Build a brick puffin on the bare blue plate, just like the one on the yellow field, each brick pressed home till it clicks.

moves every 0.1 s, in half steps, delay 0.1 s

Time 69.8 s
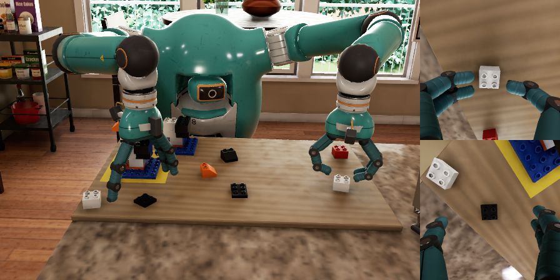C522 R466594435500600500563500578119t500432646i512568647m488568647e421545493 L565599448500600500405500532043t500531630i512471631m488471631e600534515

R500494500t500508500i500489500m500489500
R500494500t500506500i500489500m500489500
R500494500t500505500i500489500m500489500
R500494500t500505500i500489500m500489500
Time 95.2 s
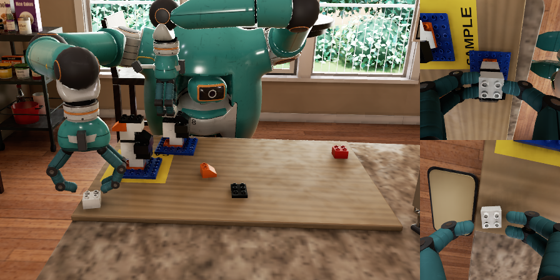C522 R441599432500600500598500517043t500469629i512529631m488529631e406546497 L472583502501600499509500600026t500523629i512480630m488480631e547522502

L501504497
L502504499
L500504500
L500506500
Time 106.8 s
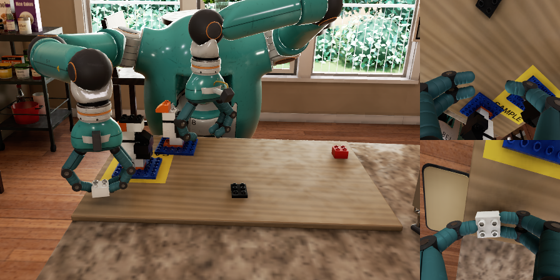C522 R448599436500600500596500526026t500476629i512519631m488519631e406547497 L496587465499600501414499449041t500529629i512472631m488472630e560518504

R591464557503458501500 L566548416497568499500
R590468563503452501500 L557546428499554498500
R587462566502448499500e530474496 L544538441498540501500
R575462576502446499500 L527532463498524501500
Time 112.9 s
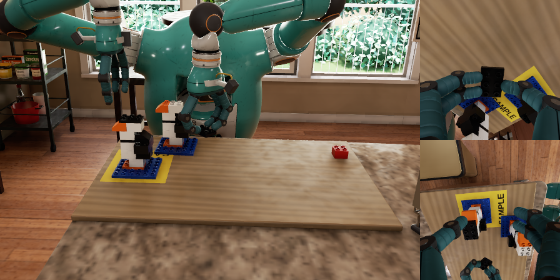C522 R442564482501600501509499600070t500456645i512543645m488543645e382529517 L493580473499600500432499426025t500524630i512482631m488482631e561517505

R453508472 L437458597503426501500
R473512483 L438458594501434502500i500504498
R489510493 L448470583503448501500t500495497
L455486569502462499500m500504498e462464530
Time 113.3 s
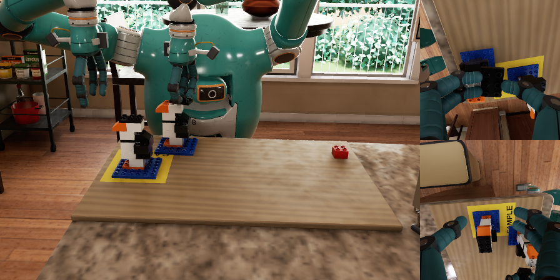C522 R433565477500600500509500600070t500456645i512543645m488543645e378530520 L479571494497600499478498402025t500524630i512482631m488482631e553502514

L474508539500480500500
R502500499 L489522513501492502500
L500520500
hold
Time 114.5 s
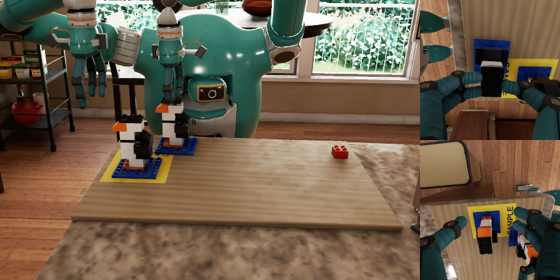C522 R433565477500600500509500600070t500456645i512543645m488543645e378530520 L475575501502600499491499400025t500524630i512482631m488482631e545498517

L500508500
L500512500
L500516500t500494498
L500520500t500493498i500505499m500505499
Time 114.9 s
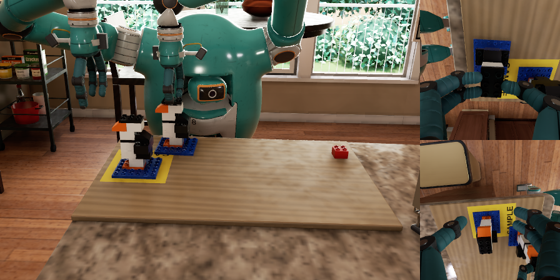C522 R433565477500600500509500600070t500456645i512543645m488543645e378530520 L475575501501600499491499400026t500524629i512482630m488482630e545499517

L500524500t500492497i500506498m500506498
L500524500t500491497i500507498m500507498
L500522500i500508498
Lt500490497i500508498m500508498
hold
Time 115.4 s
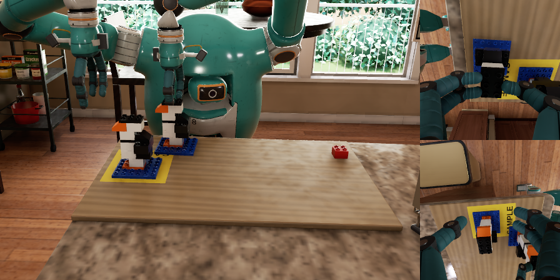C522 R433565477500600500509500600070t500456645i512543645m488543645e378530520 L475576501501600499492499400026t500524628i512482629m488482629e545499517

hold
L500514500t500495498i500504499m500504499
L500508500t500501500i500501500m500501500
L499504498t500502500i500499500m500499500
L501502497t500503500i500497500m500497500
L502500499t500504501i500495501m500495501
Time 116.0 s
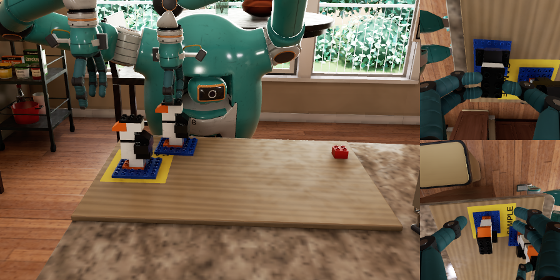C522 R433565477500600500509500600070t500456645i512543645m488543645e378531520 L474576501501600499491499400027t500526628i512482629m488482629e545499517

L500494500t500499500i500500501m500500501
L500476500t500507501i500491500m500491500
L505460504t500509506i500483509m500483509
L532454525t500514514i500483514m500483514e541488510
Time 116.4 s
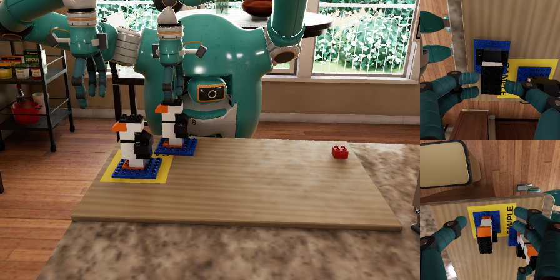C522 R433565477500600500509500600070t500456645i512543645m488543645e378530520 L475573501501600499491499400038t500530629i512475631m488475630e545498517

L560456548t500510513e576496505
L583470564i500494506m500494506e597500509
L591484569501500502500i500496503m500496503e600496521
L581498563t500501501e589508516
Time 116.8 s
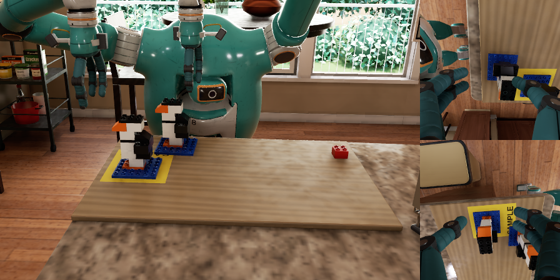C522 R433565477500600500509500600070t500456645i512543645m488543645e378530520 L491565514500600499491499400067t500543644i512458645m488458645e565496521

L564506552e569514510
L544514534t500501500e544514504
L523516519e523506503
L510514508
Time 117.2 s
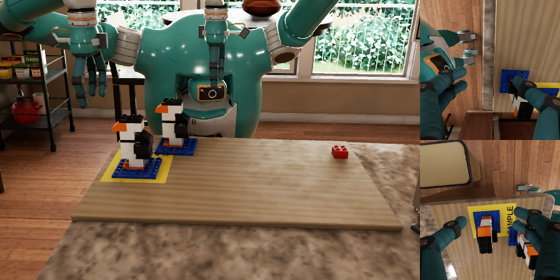C522 R433565477500600500509500600070t500456645i512543645m488543645e378530520 L501567521500600499492499400070t500544644i512457646m488457645e575498522

hold
hold
hold
hold
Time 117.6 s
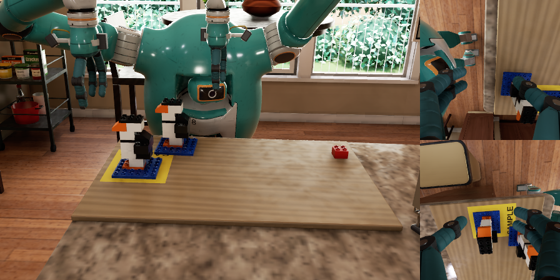C522 R433565477500600500509500600070t500456645i512543645m488543645e378530520 L502568522500600500491500400070t500544644i512457646m488457645e576499522

hold
hold
hold
hold
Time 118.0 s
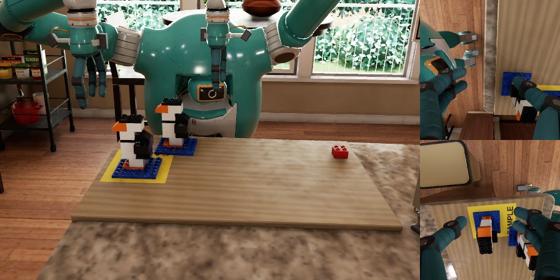C522 R433565477500600500509500600070t500456645i512543645m488543645e378530520 L502568522500600500492500400070t500544644i512457646m488457645e576499522

done
